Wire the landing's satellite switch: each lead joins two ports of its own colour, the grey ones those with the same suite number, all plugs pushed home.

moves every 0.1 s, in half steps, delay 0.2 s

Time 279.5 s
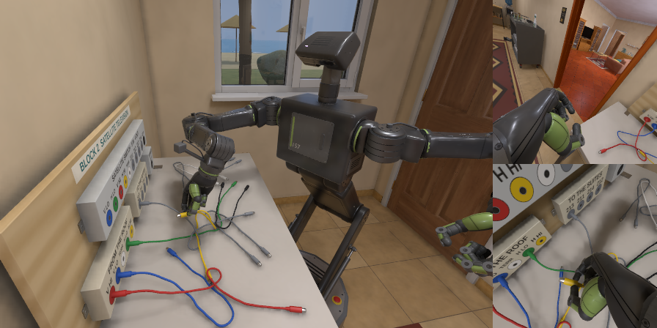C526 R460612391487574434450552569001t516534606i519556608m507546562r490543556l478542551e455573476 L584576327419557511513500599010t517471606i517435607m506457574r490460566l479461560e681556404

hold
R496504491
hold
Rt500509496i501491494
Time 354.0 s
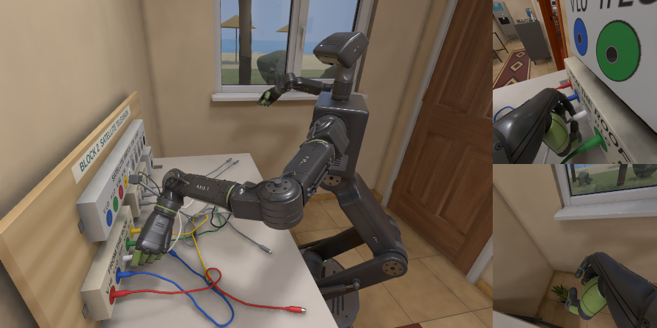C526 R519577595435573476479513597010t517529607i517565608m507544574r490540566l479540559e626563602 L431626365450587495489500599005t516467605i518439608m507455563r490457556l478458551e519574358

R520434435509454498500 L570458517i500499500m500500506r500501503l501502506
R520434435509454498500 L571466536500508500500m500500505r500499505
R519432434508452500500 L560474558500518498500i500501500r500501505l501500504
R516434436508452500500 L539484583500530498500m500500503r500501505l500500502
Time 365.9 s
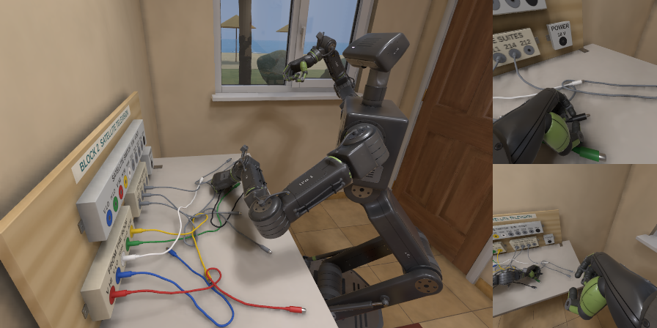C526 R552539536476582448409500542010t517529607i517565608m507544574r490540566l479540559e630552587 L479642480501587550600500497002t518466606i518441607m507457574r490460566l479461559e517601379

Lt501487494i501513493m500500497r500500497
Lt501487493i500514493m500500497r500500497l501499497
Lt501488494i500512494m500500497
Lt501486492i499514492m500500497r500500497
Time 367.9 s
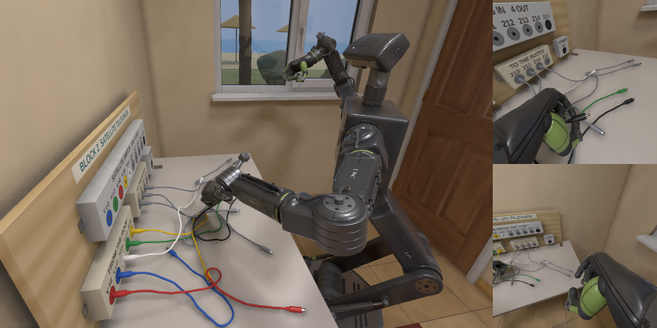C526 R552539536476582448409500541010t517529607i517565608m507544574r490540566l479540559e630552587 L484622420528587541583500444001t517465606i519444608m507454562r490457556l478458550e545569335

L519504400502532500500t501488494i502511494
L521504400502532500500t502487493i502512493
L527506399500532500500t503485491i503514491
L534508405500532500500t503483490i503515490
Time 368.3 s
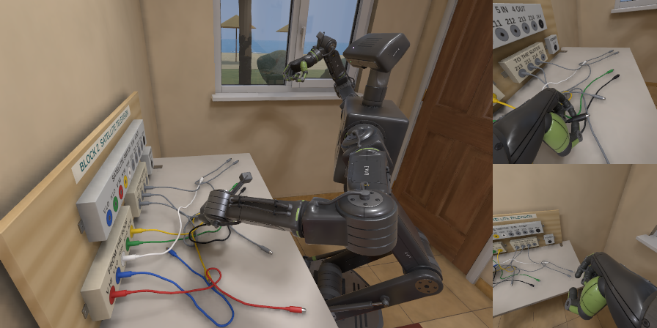C526 R552539536476582448409500542010t517529607i517565608m507544574r490540566l479540559e630552587 L488624397537587534567500426001t517465606i519444608m507454562r490457556l478458550e552564332

L541510414498530500500t504481488i500517489
L540510430498526500500t503481489
L534508449500520500500
L526506468500514498500
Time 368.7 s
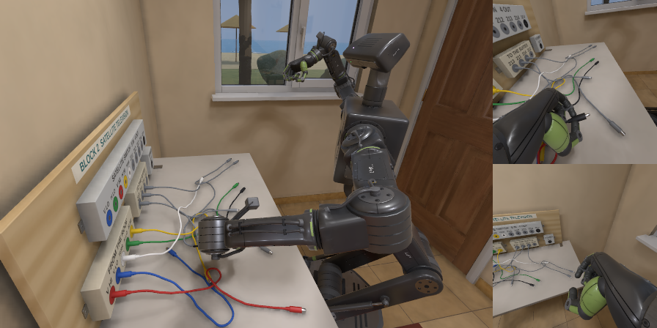C526 R552539536476582448409500541010t517529607i517565608m507544574r490540566l479540559e630552587 L496626378543587525550500413001t517465606i519444607m507454562r490457556l478458550e555561331

L521504477498510498500t503486492i503513492
L524506478498510500500t502490495i502509495
L536508470500514500500t502491496i502508496
L557510468500520500500
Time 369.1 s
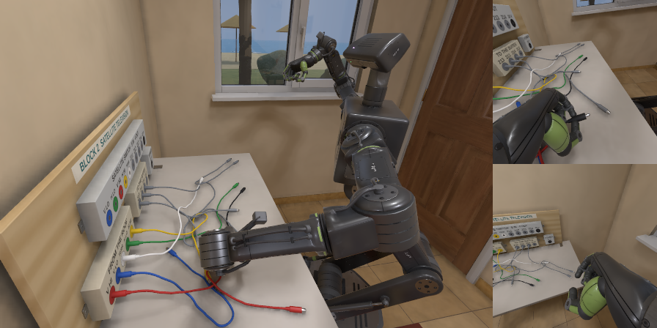C526 R552539536476582448409500542010t517529607i517565608m507544574r490540566l479540559e630552587 L503628370546587520540500408001t517465606i519444608m507454562r490457556l478458550e557560330

L581514468498528500500
L597514480500532500500e540476491
L602512499500532500500t502490494i500509495
L588518510500526500500t502488493i501511494
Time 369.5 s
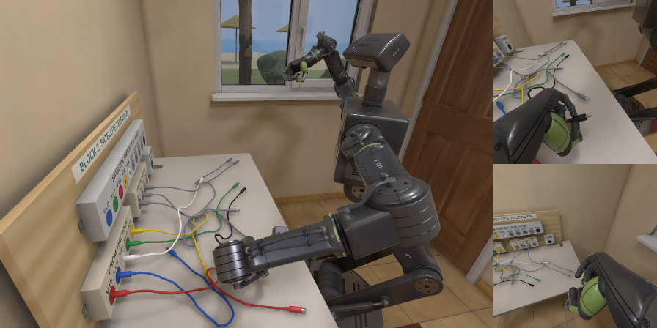C526 R552539536476582448409500541010t517529607i517565608m507544574r490540566l479540559e630552587 L519631364549587512523500403001t517465607i520444608m507454562r490457556l478458550e563555329

L567530511498520498500t503486492i502513493
L541538508500512498500t503484491i503514491
L517542505500506500500t502489494i500510494
L504530503t502491495i502508495
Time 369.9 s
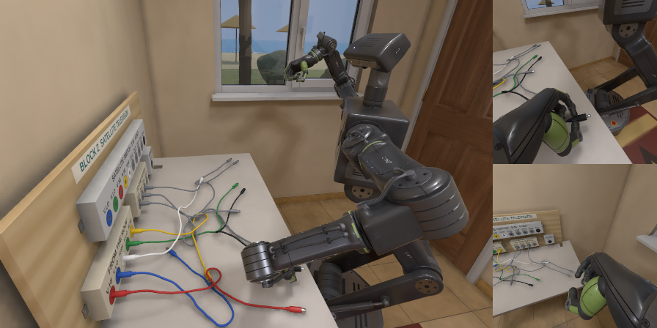C526 R552539536476582448409500541010t517529607i517565608m507544574r490540566l479540559e630552587 L534637365550587504507500400001t517465606i519444608m507454562r490457556l478458550e567552328

L500512500
hold
hold
hold
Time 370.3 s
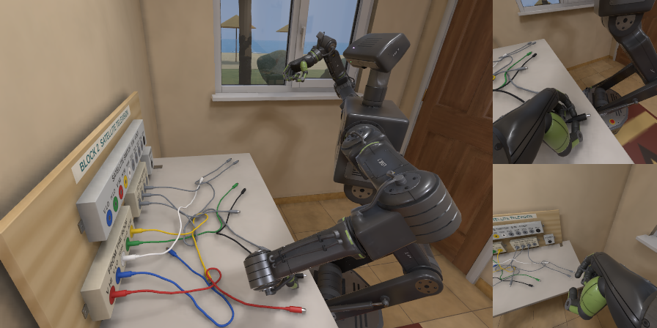C526 R552539536476582448409500542010t517529607i517565608m507544574r490540566l479540559e630552587 L535641365550587503506500400001t517466606i520444608m507454562r490457556l478458550e565554328

L500498502
hold
L497498504
hold
L499498504
hold
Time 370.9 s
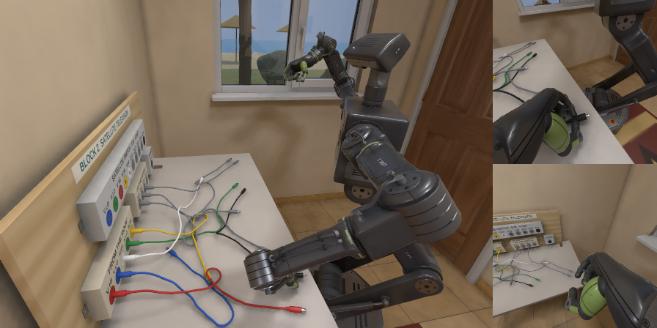C526 R552539536476582448409500542010t517529607i517565608m507544574r490540566l479540559e630552587 L535641366550587503506500400001t517466606i520444608m507454562r490457556l478458550e565554328

hold
Lt501493497i500506497
Lt500498499i500502499
Lt500501500i500499500
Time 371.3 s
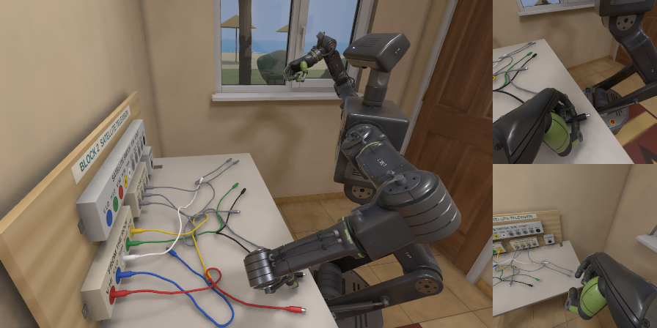C526 R552539536476582448409500542010t517529607i517565608m507544574r490540566l479540559e630552587 L535641366550587503506500400001t517466606i519444608m507454562r490457556l478458550e565554328

Lt500504501i500497500
Lt500506500i500494499m500500501
Lt500506500i499492499m500501505r500501502l500501501
Lt500502499i499495500m500502507r500502506l501502505
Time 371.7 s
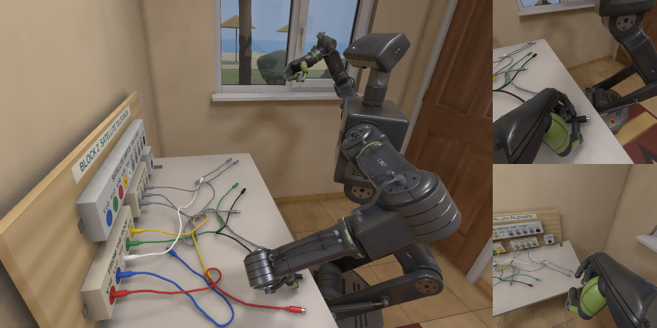C526 R552539536476582448409500542010t517529607i517565608m507544574r490540566l479540559e630552587 L535641366550587503506500400007t517469607i519441608m507454562r490457556l478458550e565554328

Lm500502507r500502504l500502504
L500492500m500501507r500502507l501501506
L500474500t501499500
L500454502m500500503r500501505l501500504
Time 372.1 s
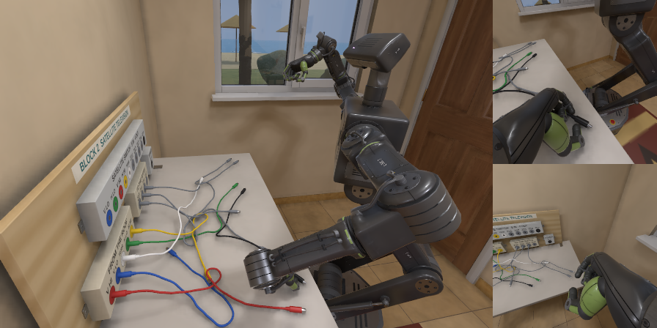C526 R552539536476582448409500542010t517529607i517565608m507544574r490540566l479540559e630552587 L535641366550587503506500400010t517472606i518435608m507457571r490459561l478461555e566553328

L500442502m500500502r500500502
L500440502
L500446502r500500501l500500501
L500456502
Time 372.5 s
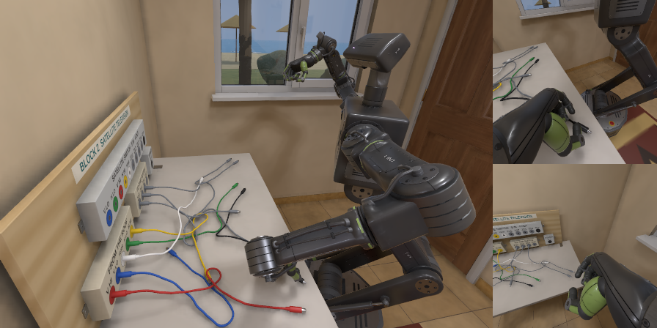C526 R552539536476582448409500542010t517529607i517565608m507544574r490540566l479540559e630552587 L535629366549587503506500400010t518471606i518435608m507457574r490460565l479461559e571549328

L500476500
L500492500
hold
hold
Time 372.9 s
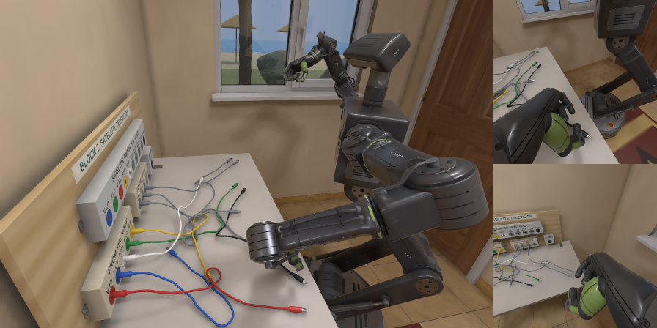C526 R552539536476582448409500541010t517529607i517565608m507544574r490540566l479540559e630552587 L535624366550587503506500400009t518471606i518435608m507457574r490460566l478461560e573547328

L493492527500494500500
L486484554500488500500
L478478575500484500500
L475476589500480500500
L474478597500478500500
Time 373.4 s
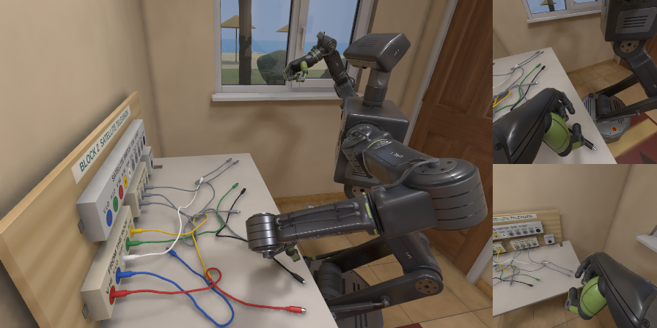C526 R552539536476582448409500542010t517529607i517565608m507544574r490540566l479540559e630552587 L532621376549587507514500401009t518471606i518435608m507457574r490460566l478461560e572548328

L473482599500478500500
L471484598500478500500
L471488598502478500500
L473492601502478500500
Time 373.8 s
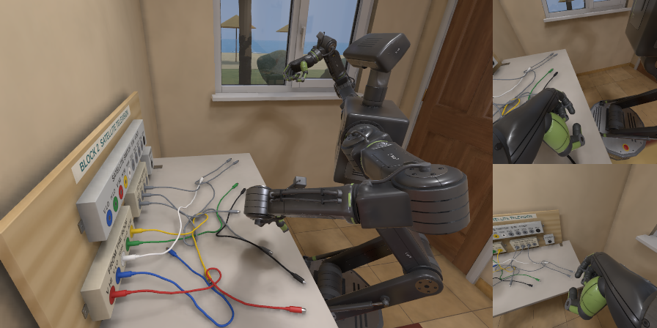C526 R552539536476582448409500542010t517529607i517565608m507544574r490540566l479540559e630552587 L526617398548587514530499405009t518471606i518435608m507457574r490460566l478461560e567551328

L473494601500478500500
L471496598500478500500
L471498598500476500500
L473496599500476500500
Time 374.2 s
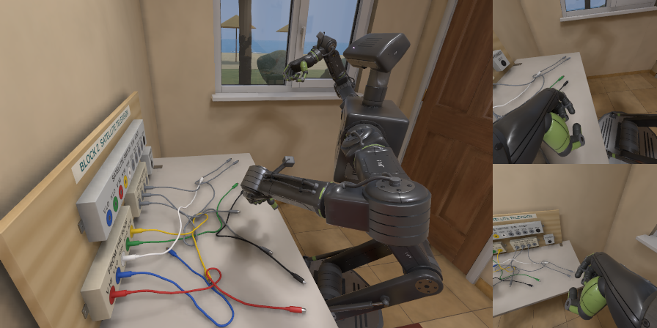C526 R552539536476582448409500542010t517529607i517565608m507544574r490540566l479540559e630552587 L520615420545587522545500411009t518471606i518435608m507457574r490460566l478461560e555560331

L473496599502478502500
L473496599502478502500e426552547
L473494599500476500500
L473494599500476500500
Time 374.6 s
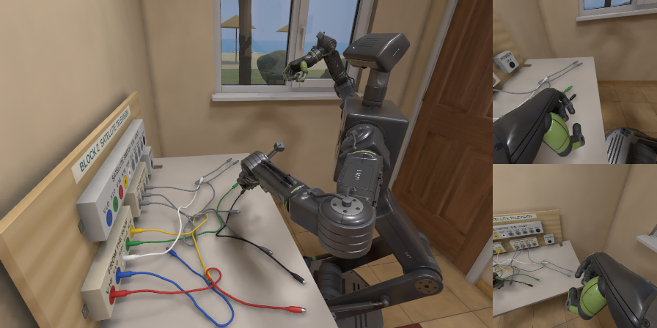C526 R552539536476582448409500542010t517529607i517565608m507544574r490540566l479540559e630552587 L514615442540587530559500419009t518471606i518435608m507457574r490460566l478461560e540573339

L474498597500478500500
L472496596500478500500
L472496596500476500500
L474496593500478502500
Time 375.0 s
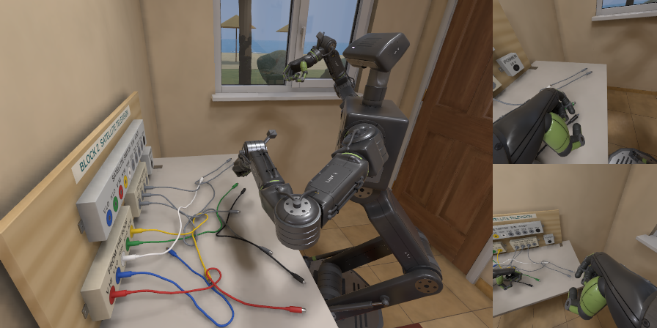C526 R552539536476582448409500542010t517529607i517565608m507544574r490540566l479540559e630552587 L508614465536586536571500430009t518471606i518435608m507457574r490460566l478461560e523583355

L478496585500480502500
L480496572500482500500
L486498552500486500500
L493498525
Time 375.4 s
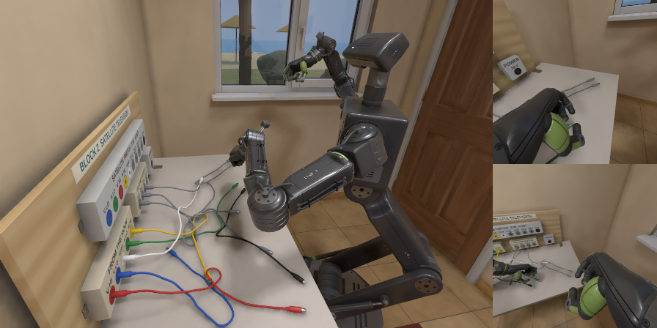C526 R552539536476582448409500542010t517529607i517565608m507544574r490540566l479540559e630552587 L503613484530587540581499442009t518471606i518435608m507457574r490460566l478461560e513589375

hold
L501498496
hold
hold
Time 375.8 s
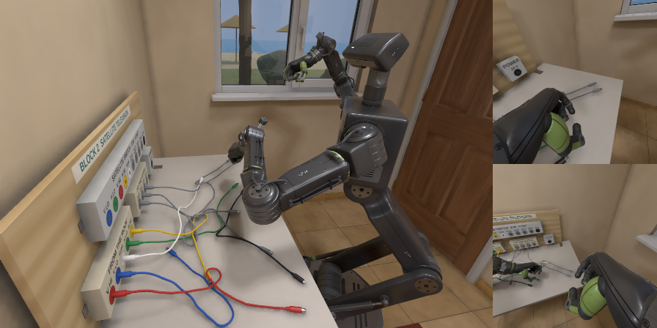C526 R552539536476582448409500542010t517529607i517565608m507544574r490540566l479540559e630552587 L501613488528587541583499444009t518471606i518435608m507457574r490460566l478461560e512590379

hold
L503498496
L503498494
hold
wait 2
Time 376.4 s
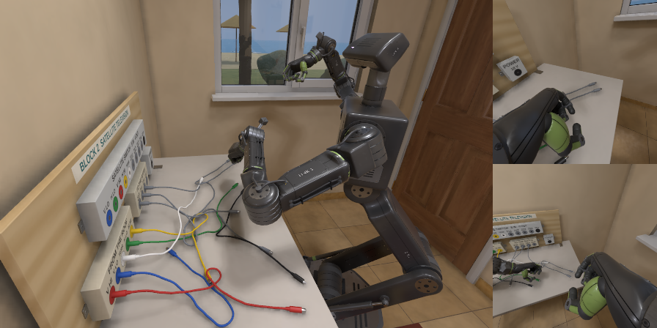C526 R552539536476582448409500542010t517529607i517565608m507544574r490540566l479540559e630552587 L502613488528587541583499444009t518471606i518435608m507457574r490460566l478461560e512590378

B501498500
B506489500
B514476499
B521464499
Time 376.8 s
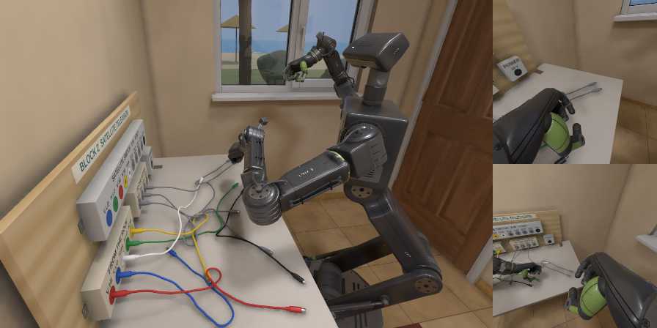C526 R552539537476582448409500542010t517529607i517565608m507544574r490540566l479540559e630552589 L502613488528586542583500444009t518471606i518435608m507457574r490460566l478461560e512590380

B525455499
B528450499
L500500500 B528450499
B526454499
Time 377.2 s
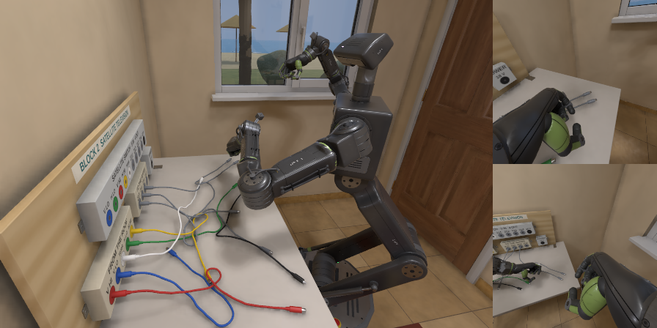C526 R548539560476582448409500542010t517529607i517565608m507544574r490540566l479540559e627552610 L498613511528587541583499444009t518471606i518435608m507457574r490460566l478461560e507590402

B521462499
B516472499
B509484500
hold
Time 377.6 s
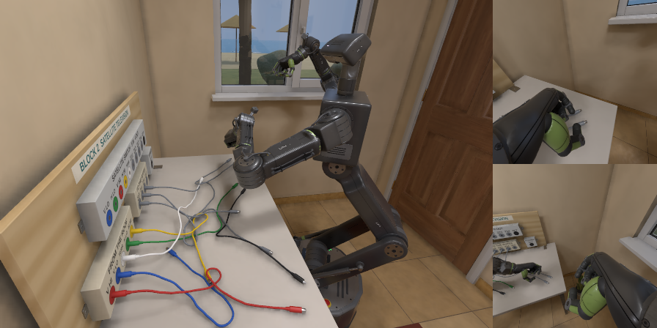C526 R545539580476582447409500542010t517529607i517565608m507544574r490540566l479540559e623552629 L494613532529587541582499443009t518471606i518435608m507457574r490460566l478461560e504590421

hold
hold
hold
hold
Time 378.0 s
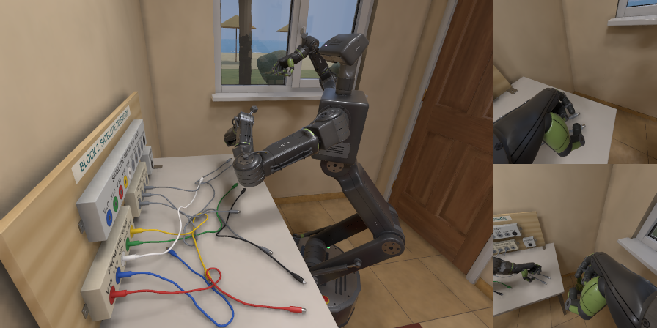C526 R545539579476582448409500542010t517529607i517565608m507544574r490540566l479540559e623552631 L494613531529586541583500443009t518471606i518435608m507457574r490460566l478461560e504590422

hold
hold
hold
hold
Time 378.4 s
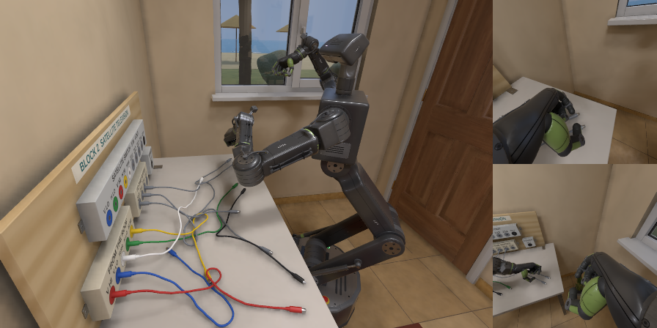C526 R545539581476582448409500542010t517529607i517565608m507544574r490540566l479540559e623552631 L494613532529587541582499443009t518471606i518435608m507457574r490460566l478461560e504590423

L501520496
L499544496
L497560495
L497566493
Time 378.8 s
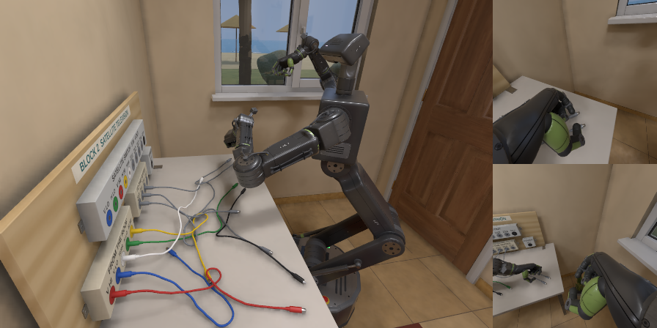C526 R545539581476582448409500542010t517529607i517565608m507544574r490540566l479540559e623552631 L494618532529587541582499443009t518471606i518435608m507457574r490460566l478461560e505592422

L501560494
L501544496
L500522498502500502500
hold
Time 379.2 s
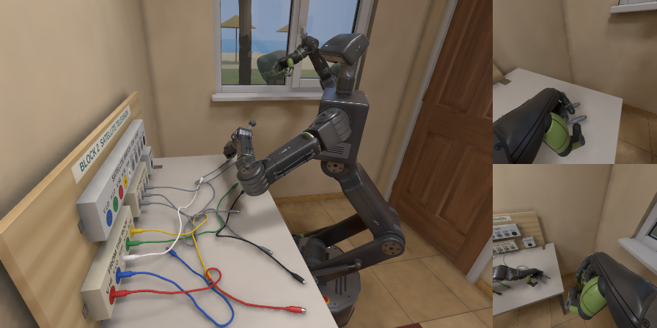C526 R545539581476582448409500542010t517529607i517565608m507544574r490540566l479540559e623552631 L493631531529587541582499443009t518471606i518435608m507457574r490460566l478461560e508598421

hold
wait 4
L500496500
hold
hold
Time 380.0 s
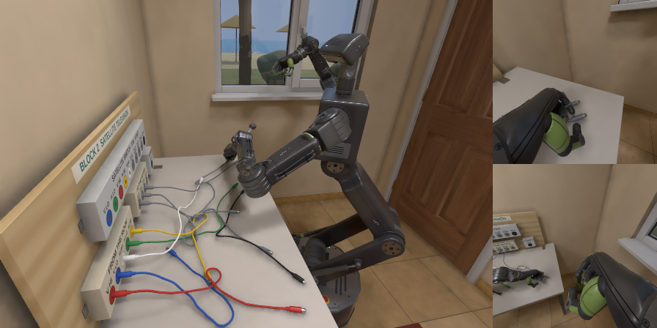C526 R545539581476582448409500542010t517529607i517565608m507544574r490540566l479540559e623552631 L493632531528587541582500443009t518471606i518435608m507457574r490460566l478461560e509598421

hold
L493514503
L484530507
L486534508
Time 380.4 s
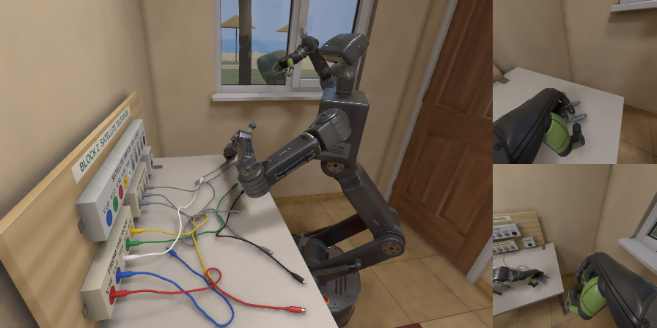C526 R545539581476582448409500542010t517529607i517565608m507544574r490540566l479540559e623552631 L493633532528587541582501443009t518471606i518435608m507457574r490460566l478461560e509599421

L493530503
L498528500
L500524498
hold
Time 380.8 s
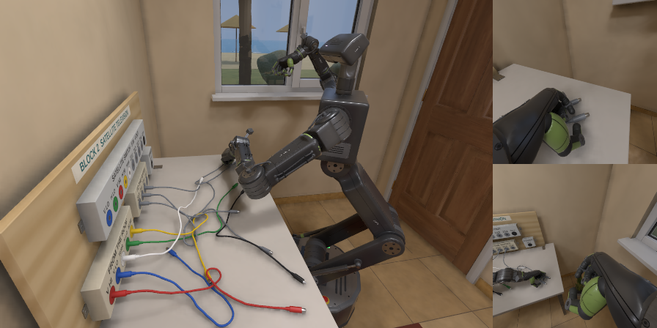C526 R545539581476582448409500542010t517529607i517565608m507544574r490540566l479540559e623552631 L490640534528587541582500443009t518471606i518435608m507457574r490460566l478461560e510602423

L502502498e498496500
hold
hold
Lt499495500i500505500
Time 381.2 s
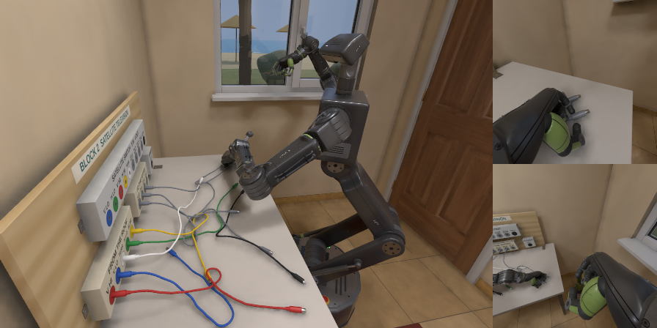C526 R545539581476582448409500542010t517529607i517565608m507544574r490540566l479540559e623552631 L490642533528587541582501443009t518471606i518436608m507457574r490460566l478461560e510602423

hold
hold
Lt500498500i501505500
Li501505500
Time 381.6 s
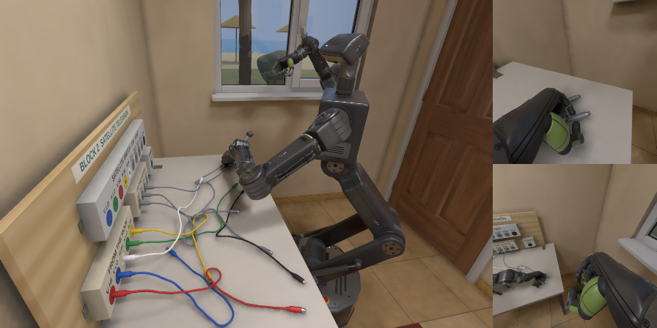C526 R545539581476582448409500542010t517529607i517565608m507544574r490540566l479540559e623552631 L491642533528587541582500443003t517467606i518440608m507457574r490460566l478461560e510602423

Li500499500
Lt501495497i501507496m500500499r500500499l500500499
Lt501487493i502513492m500500497r500500497l501500497
Lt502485492i503516491
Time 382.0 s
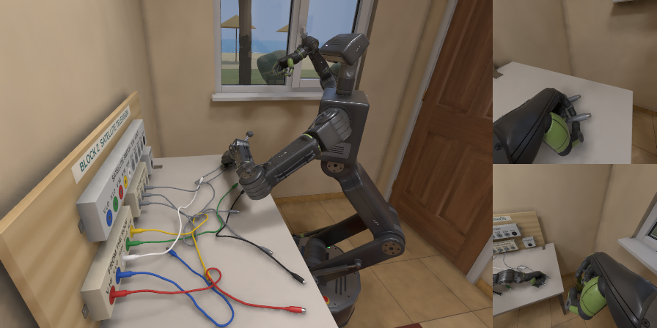C526 R545539581476582448409500542010t517529607i517565608m507544574r490540566l479540559e623552631 L491642533528587541582500443001t518466606i518441608m507457574r490460566l478461559e510602423

Lt501490495i501511494m500500497r500500497
Lt501492496i498508496m500500497r500500497l501500498
Lt501493497m500500497l501500498
Lm500500497r500500497l500500498
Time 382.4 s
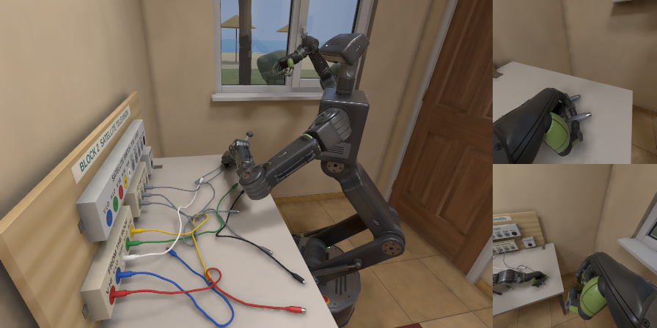C526 R545539581476582448409500542010t517529607i517565608m507544574r490540566l479540559e623552631 L491642534528587541582500443000t518465606i520443607m507457570r490460563l479461556e510602423

L500494498m500500497r500500497l500500498
L499472496500496500500
L496444491500488500500m500500497r500499497l500499498
L486430477500472500500
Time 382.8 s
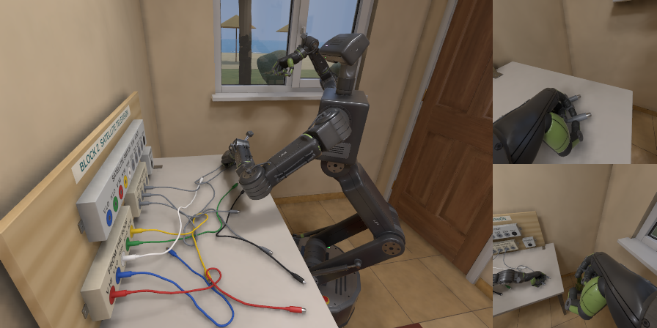C526 R545539581476582448409500542010t517529607i517565608m507544574r490540566l479540559e623552631 L490640533528587542583500444000t518465606i519443607m507457567r490460559l479460554e509601423

L478430465500454500500t501492496m500499497l500499498
L473436459500446500500t501490494i501510494r500499499
L469442456502444500500t501488493i501512493l500499499
L464452451500444500500t501486492i502513492m500499499r500499499e493490503
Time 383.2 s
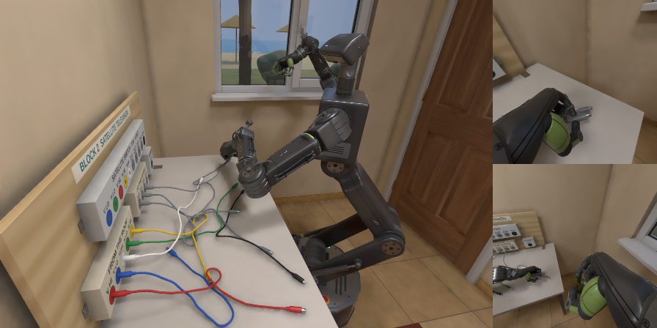C526 R545539581476582448409500542010t517529607i517565608m507544574r490540566l479540559e623552631 L485625527514587548596500472001t518465606i519443607m507456564r490459557l478459552e509599421

L461464446500442500500t502485492i502515491r500499499e491488504
L457476444500442502500t503483490i499515490r499499499
L456486439500444500500r499498499
L453492437500444500500t503482490i503517490
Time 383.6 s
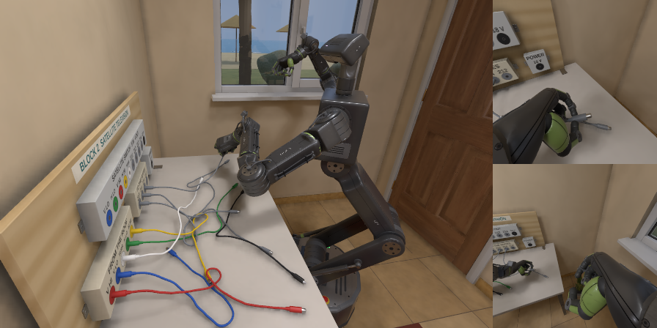C526 R545539581476582448409500542010t517529607i517565608m507544574r490540566l479540559e623552631 L476617516492586550599500515001t517465606i519444607m507455563r490458556l478459551e508597421

L451496436498444500500i504517489
L453498437498444500500
L453498435500442500500e494496513
L451498434500442500500
